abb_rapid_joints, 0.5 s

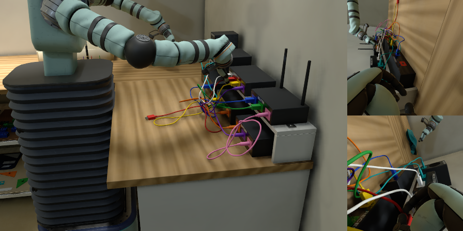R joints 58 50 -51 71 122 -58 -69, 609 -190 121, 41 10 -91, -1 99 10, 0, tips 16 31 89, 16 44 91, 6 38 53. L joints 39 84 -55 100 131 -27 -97, 508 347 118, 61 5 -79, -9 100 0, 8, tips 14 -25 90, 15 -54 92, 6 -37 62. Torso joints 265. Base. Camera 257 -1318 531, 12 90 -43, 99 -14 -2
T_ROB_R: MoveAbsJ [58.0,50.1,-50.8,71.0,122.4,-58.0,-69.1], vmax, fine, tool0;
T_ROB_R: g_MoveTo 0.0;
T_ROB_R: Set_thumb [15.9,31.4,89.3];
T_ROB_R: Set_index [16.0,43.8,91.0];
T_ROB_R: Set_middle [5.6,37.6,53.1];
T_ROB_L: MoveAbsJ [39.3,84.4,-55.2,100.3,130.9,-26.8,-96.5], vmax, fine, tool0;
T_ROB_L: g_MoveTo 7.6;
T_ROB_L: Set_thumb [14.4,-25.3,90.4];
T_ROB_L: Set_index [14.6,-54.1,91.7];
T_ROB_L: Set_middle [5.5,-36.8,62.1];
Set_torso [264.9];
Set_base [0.0,0.0,0.0];

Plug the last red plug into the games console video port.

T_ROB_R: MoveAbsJ [58.1,50.0,-50.7,70.7,122.5,-58.1,-69.1], vmax, fine, tool0;
T_ROB_R: g_MoveTo 10.0;
T_ROB_R: Set_thumb [14.4,23.6,91.0];
T_ROB_R: Set_index [14.7,55.5,91.8];
T_ROB_R: Set_middle [5.6,36.4,61.2];
T_ROB_L: MoveAbsJ [39.2,84.4,-55.1,100.3,130.9,-26.8,-96.6], vmax, fine, tool0;
T_ROB_L: g_MoveTo 7.4;
T_ROB_L: Set_thumb [14.3,-25.4,90.4];
T_ROB_L: Set_index [14.7,-54.3,91.6];
T_ROB_L: Set_middle [5.5,-36.8,61.5];
